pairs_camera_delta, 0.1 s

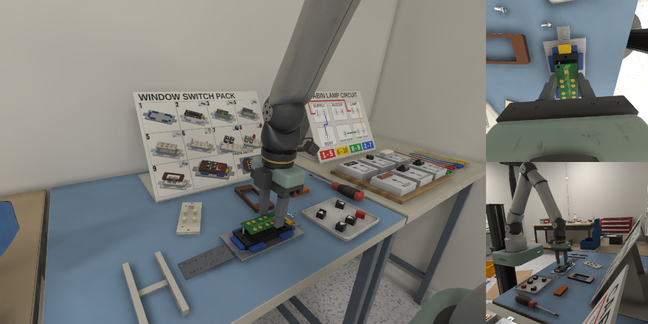R 61 115 536, -6 93 36, 56 33 -76, 41. Camera 346, 6 -93 -36

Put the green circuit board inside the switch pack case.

position x=+1 y=+3 z=+1 rotation rx=-0.4 ry=+0.2 rz=-0.6 grip=-6
